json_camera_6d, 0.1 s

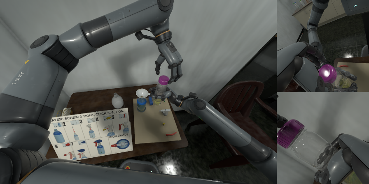R 75 -2 510, -100 6 -4, -7 -73 68, 11, tips 16 19 121, 24 54 126, 6 38 120, -12 44 120. L 118 -72 415, -3 65 76, -68 -57 46, 57, tips 17 -10 123, 27 -83 125, 6 -83 125, -13 -40 66. Base. Head 6 49. Camera 681, 0 -66 -75
{"right": {"position": [0.075, -0.002, 0.510], "rotation": [-0.008, -0.681, -0.732, -0.075, -0.730, 0.679], "gripper": 0.011, "thumb": [0.016, 0.019, 0.121], "index": [0.024, 0.054, 0.126], "middle": [0.006, 0.038, 0.120], "ring": [-0.012, 0.044, 0.120]}, "left": {"position": [0.118, -0.072, 0.415], "rotation": [-0.731, 0.504, -0.460, -0.682, -0.572, 0.456], "gripper": 0.057, "thumb": [0.017, -0.010, 0.123], "index": [0.027, -0.083, 0.125], "middle": [0.006, -0.083, 0.125], "ring": [-0.013, -0.040, 0.066]}, "base": [0.000, 0.000, 0.000], "head": [0.100, 0.849]}

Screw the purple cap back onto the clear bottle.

{"right": {"position": [0.075, -0.001, 0.509], "rotation": [-0.009, -0.681, -0.732, -0.075, -0.730, 0.680], "gripper": 0.000, "thumb": [0.019, 0.046, 0.117], "index": [0.022, 0.029, 0.115], "middle": [0.006, 0.038, 0.120], "ring": [-0.012, 0.043, 0.119]}, "left": {"position": [0.118, -0.072, 0.413], "rotation": [-0.350, 0.698, -0.625, -0.936, -0.282, 0.209], "gripper": 0.057, "thumb": [0.017, -0.010, 0.123], "index": [0.027, -0.083, 0.125], "middle": [0.006, -0.083, 0.125], "ring": [-0.013, -0.040, 0.067]}, "base": [0.000, 0.000, 0.000], "head": [0.101, 0.848]}
